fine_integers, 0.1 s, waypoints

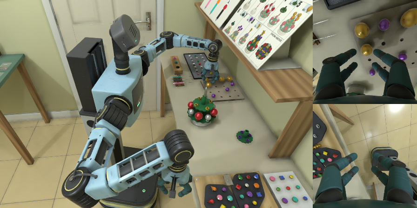R 337 -420 938, 0 0 -100, -100 1 0, 32, tips 19 -24 131, 19 24 131, -19 23 131, -19 -24 131. L 479 373 853, 0 -9 -100, 100 3 -1, 36, tips 18 26 131, 19 -26 131, -19 -26 131, -19 25 131. Base. Camera 340 -765 1601, -13 74 -65, 99 17 0
33709,-42032,93751,22014,-22347,5,3187,1855,-2399,13089,1857,2408,13094,-1857,2348,13083,-1857,-2359,13093,47891,37341,85279,21405,22126,-1073,3642,1841,2632,13082,1857,-2630,13069,-1857,-2588,13103,-1857,2544,13100,0,0,0

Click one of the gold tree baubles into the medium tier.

33713,-42102,93760,22063,-22355,-89,3147,1821,-2334,13096,1857,2397,13090,-1857,2336,13084,-1857,-2321,13094,48315,37906,85136,21588,22030,-881,3618,1842,2629,13085,1857,-2601,13063,-1857,-2602,13109,-1857,2562,13106,2,9,-3
